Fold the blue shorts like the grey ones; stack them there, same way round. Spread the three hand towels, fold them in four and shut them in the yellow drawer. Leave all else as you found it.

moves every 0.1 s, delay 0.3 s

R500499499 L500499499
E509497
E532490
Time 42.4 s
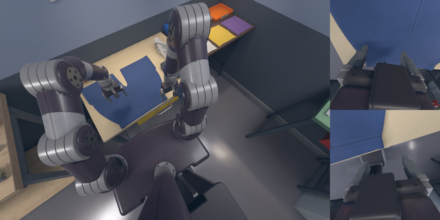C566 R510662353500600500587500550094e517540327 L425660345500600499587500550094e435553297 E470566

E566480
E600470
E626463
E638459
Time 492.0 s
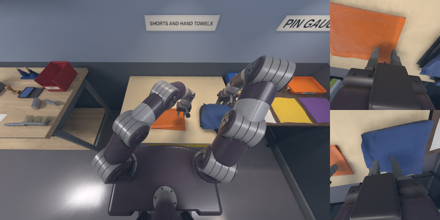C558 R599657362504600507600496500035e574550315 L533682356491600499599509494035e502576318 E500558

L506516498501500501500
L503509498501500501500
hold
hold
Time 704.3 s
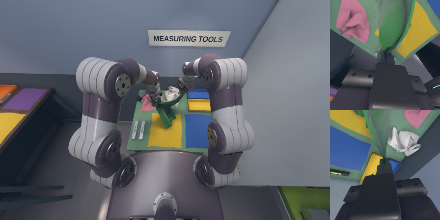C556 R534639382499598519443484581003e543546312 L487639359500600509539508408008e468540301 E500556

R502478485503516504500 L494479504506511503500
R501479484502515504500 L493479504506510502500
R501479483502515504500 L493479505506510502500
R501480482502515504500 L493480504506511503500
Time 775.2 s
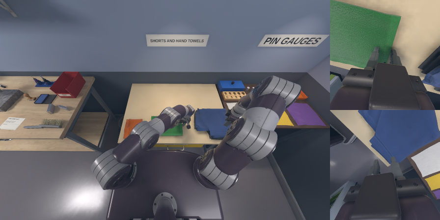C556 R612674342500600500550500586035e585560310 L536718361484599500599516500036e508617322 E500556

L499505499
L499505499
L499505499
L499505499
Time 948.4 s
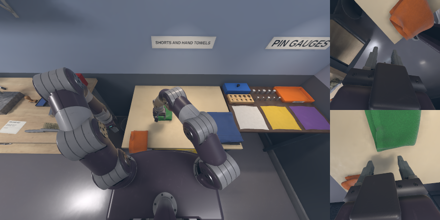C556 R493703369500600506600500499070e513589329 L416676333500600500557500418041e429553311 E500556

R517502525502500500500
R519503530
R518505531503500500500
R516507528503500500500
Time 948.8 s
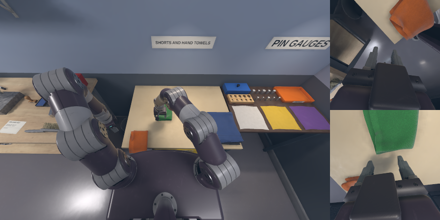C556 R495703373500600506600500499070e515591331 L416676333500600500557500418041e429553311 E500556

R512511523503500500500
R509514520503500500500
R506517514503500500500
R504517510
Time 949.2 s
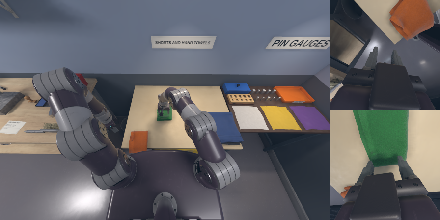C556 R502705385500600509600500500070e520598335 L416676333500600500557500418041e429553310 E500556

R502511505
hold
hold
R500499498
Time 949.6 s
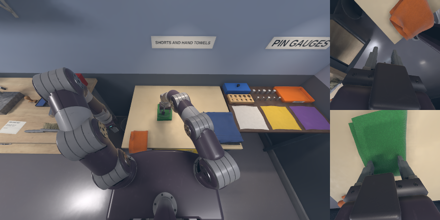C556 R504712392500599511600500499070e522608337 L416676333500600500557500418041e429553310 E500556

hold
hold
R501501499
R501503499
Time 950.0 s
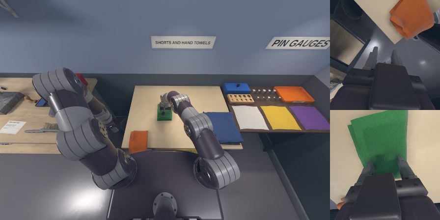C556 R504713393500599512600500499070e522609337 L416676333500600500557500418041e429553310 E500556

R501504499
R501504499
R501505499
R501505499
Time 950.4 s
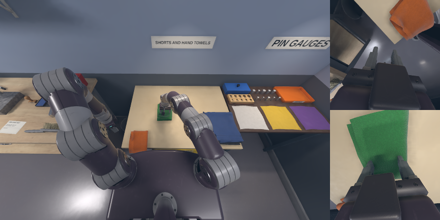C556 R504714392500599512600500499070e522610337 L416676333500600500557500418041e429553310 E500556

R501505499
R501505499
R501499499
hold
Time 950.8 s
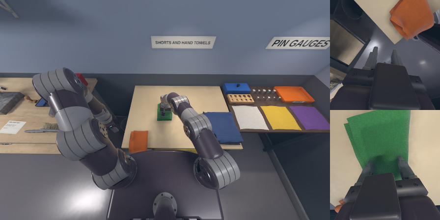C556 R504716392500599512600500499070e522612337 L416676333500600500557500418041e429553310 E500556

hold
hold
hold
hold
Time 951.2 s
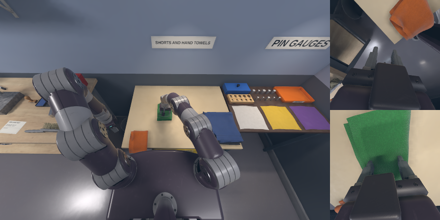C556 R504717393500599512600500499070e522613338 L416676333500600500557500418041e429553311 E500556

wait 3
R501500497
R501500493
R501500486
R501501479499500500500
R500501472
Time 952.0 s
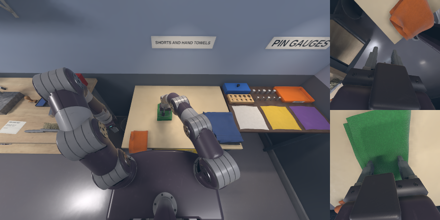C556 R505717392500599512600500499070e522612337 L416676333500600500557500418041e429553311 E500556

R501502465498500500500
R501502460497500500500
R501503458
R501503458497500500500
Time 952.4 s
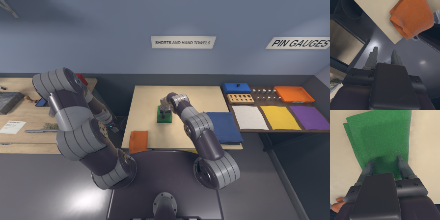C556 R504717385500599512600500499070e521607336 L416676333500600500557500418041e429553310 E500556

R502503458
R502503458497500500500
R502503457497500500500
R501503457497500500500
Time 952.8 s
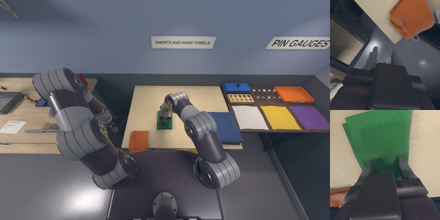C556 R504717369500600509600500500070e518599332 L416676333500600500557500418041e429553311 E500556

R501503457497500499500
R502503458497500499500
R502503457497500500500
R502502456497500500500
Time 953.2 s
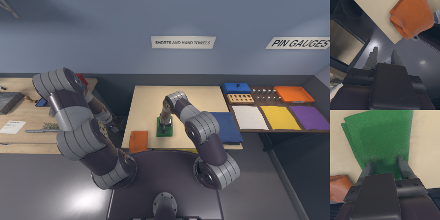C556 R504718352499600507600501499070e515594328 L416676333500600500557500418041e429553311 E500556

R502502456497500500500
R502502461
R502502467498500500500
R502502475
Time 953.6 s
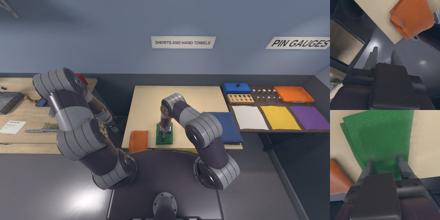C556 R504717336500600504600500499070e512592321 L416676333500600500557500418041e429553311 E500556

R502502482498500500500
R502502489
R502502494
hold
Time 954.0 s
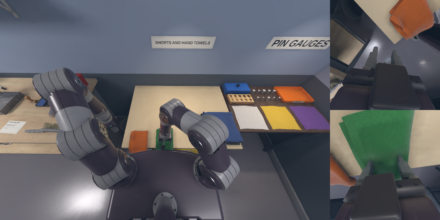C556 R504717324499600502600501499070e511591313 L416676333500600500557500418041e429553311 E500556

hold
hold
hold
hold
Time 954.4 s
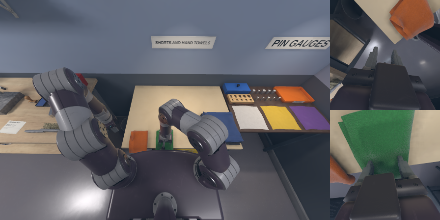C556 R504717321499600501600501499070e510591313 L416676333500600500557500418041e429553311 E500556

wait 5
R502495499500498500500
R502490499500495500497
R501490499501490501500
R501490500502485502500
R502485501503483503500
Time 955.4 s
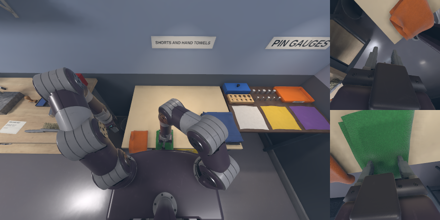C556 R504716321499600501600501500070e510590313 L416676333500600500557500418041e429553311 E500556

R502478501504483503500
R503476501505483503500
R504478501505483503496
R507480503505483502500
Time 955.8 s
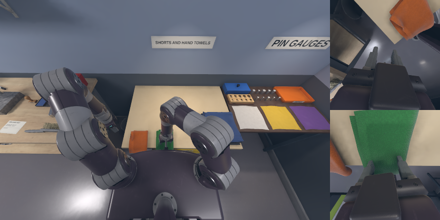C556 R504712321496600503598503519067e513585311 L416675333500600500557500418041e429553311 E500556

R512480507505483502497
R521479511507484501500
R529478516508485501500
R536480520509487500500
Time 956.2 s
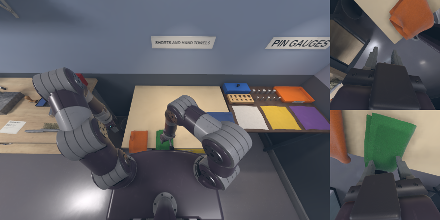C556 R506702322491599508590505543063e519577306 L416675333500600500557500418041e429553311 E500556

R540483522510489498495
R541487523511489496500
R540490524512488495500
R536493523511488494500e522504489
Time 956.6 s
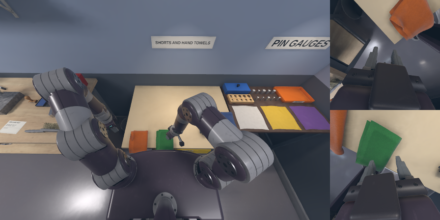C556 R516694328486598516578501562060e532570303 L416676334501600500557500418041e429553311 E500556

R532496521511487493496e517505493
R529497520510487492500e514506495 Le501501499
R528497520510488492500e512506497 Le500500501
R528497521510488491500e511504502
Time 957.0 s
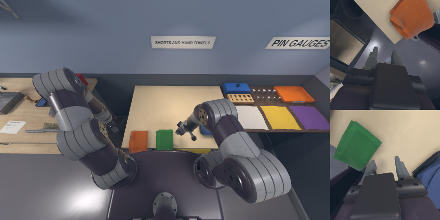C556 R532690338487595529566486574055e544570298 L416675334500600500557500418041e429553311 E500556

R527499520509488490496e510507503 Le500500502
R526498520509488490500e509506503
R525498519509488489500e509507502 Le500500501
R524498519509489489500e508508503
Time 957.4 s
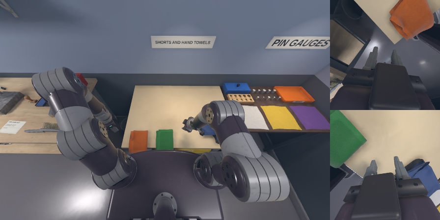C556 R543688346490591540548469582051e549571298 L416675334500600500557500418041e429553311 E500556

R523499518508489489496e508508505 Le500500500
R520499517508489488500e507506507
R517499514507489488500e506505508
R512500510505490490500e505503508
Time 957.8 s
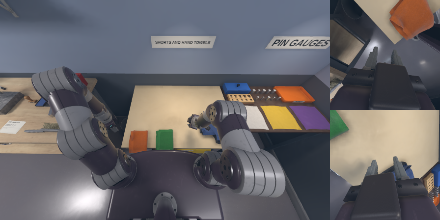C556 R553688354495587550527453584047e553573300 L416675334500600500557500418041e429552311 E500556

R509499507504492493500e504502507
Re502501504
R502499500501499499500
hold
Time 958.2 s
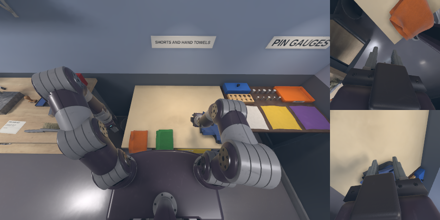C556 R560688360500582557505443582043e556576303 L416675333500600500557500418041e429552311 E500556

hold
hold
B494501500
B485504500
B473507500
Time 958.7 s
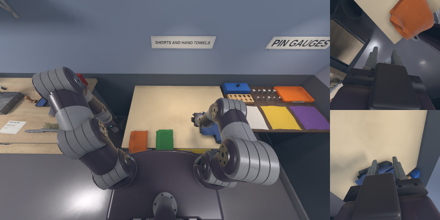C556 R561688361500581559500441581043e557576304 L416675333500600500557500418041e428553311 E500556

B463510500
B453512501
R499498497 B446514501
B440516500
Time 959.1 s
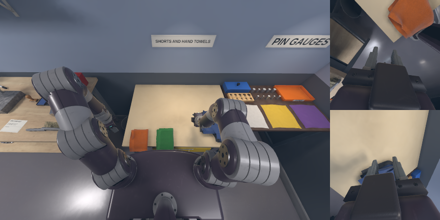C556 R561689360500581558500442581043e556576301 L416676332500600500557500418041e428553309 E500556

B436517500
B434517501
B434517501
B436517500
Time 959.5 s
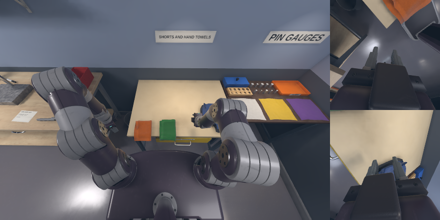C556 R561688361500581559500441581043e557576303 L416675333500600500557500418041e428553311 E500556

B439516500
B446514501
B453512501
B463509500
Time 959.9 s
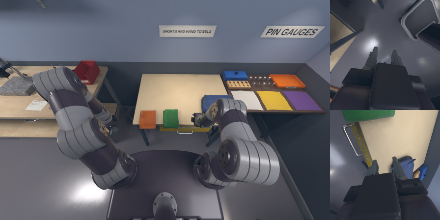C556 R561688362500581559500441581043e557576304 L416675334500600500557500418041e428553312 E500556

B473507500
B484504500
hold
hold
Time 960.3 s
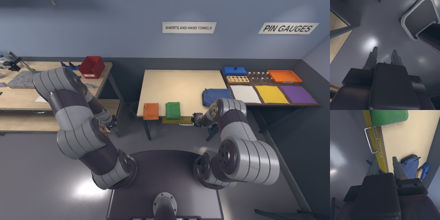C556 R561688362500581559500441581043e557576305 L416675334501600500557500418041e429553313 E500556

hold
hold
hold
hold
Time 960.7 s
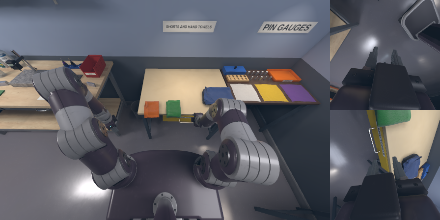C556 R561688362500581559500441581043e557576304 L416675334500600500557500418041e429553312 E500556

R500500498 L500500498
R501506500e500506500 L501505500e500506500
R501513500e500514500 L501513500e500514500
R500521499e500521501 L500521499e500521501
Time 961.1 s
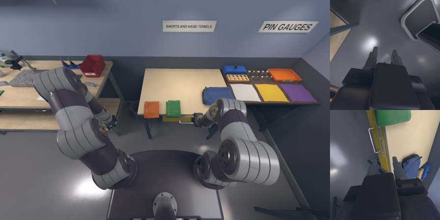C556 R561688361500581559500441581043e557576304 L416675333500600500557500418041e428553312 E500556

R500525499e500525502 L500525499e498525503
R500525499e500525502 L500524499e499524502
R500523499e500524500 L500523499e500523501
R500521499e500522500 L500521499e500522500
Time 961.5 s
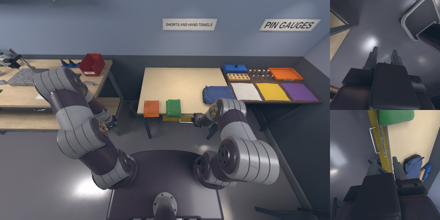C556 R561689361500581559500441581043e557577304 L416676333500600500557500418041e428553312 E500556

R501520499e500522500 L501521499e501522500
R501520499e500521500 L501520499e501522499
R500520499e500522499 L501520499e501522499
R500517499e499519498 L500516499e502519497
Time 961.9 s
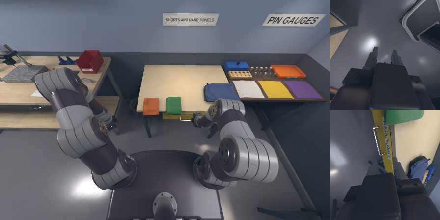C556 R561690361500581559500441581043e557578305 L416677333500600500557500418041e428554313 E500556

R500509500e500511498 L500509499e502511497
R501502499 L500502499
hold
hold
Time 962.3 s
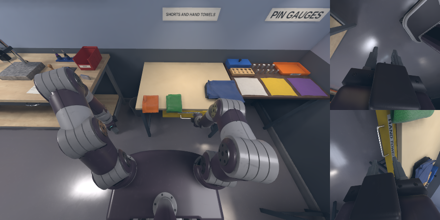C556 R561689361500581559500441581043e557577304 L416676333500600500557500418041e428553312 E500556

hold
R500501500
R499507501501500500500
R498514502502500500500e501513513
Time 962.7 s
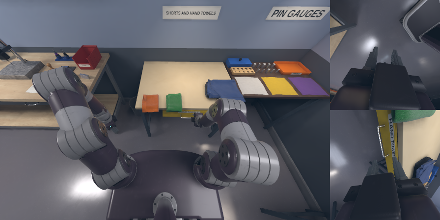C556 R561688361500581559500441581043e557576304 L416675334500600500557500418041e428553311 E500556

R498521506503500500500e502519523
R497527509504500500497e502524527
R497529511505500500497
R498527512505500500500
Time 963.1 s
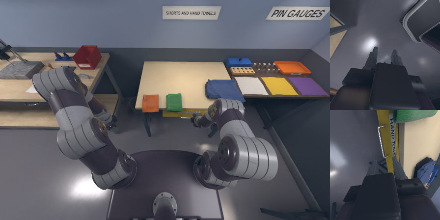C556 R561692362500580560500440580043e557579307 L416676334500600500557500418041e428553312 E500556

R498526512505500500500
R499525514505501500500
R499525515504501500500
R499524517503500500497
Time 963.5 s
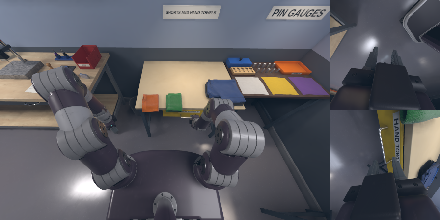C556 R560703367500577564500436577040e557590315 L416675333500600500557500418041e429552311 E500556

R500523519503500500500
R500520520503500500500
R500517518
R501512514501500500500
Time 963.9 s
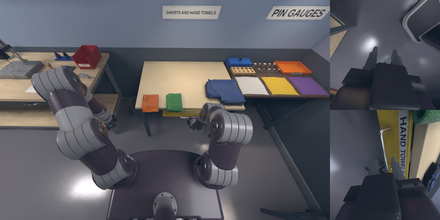C556 R559714374501573568501432573037e557604319 L416675333500600500557500418041e429552311 E500556

R501506508501500500500
hold
hold
hold
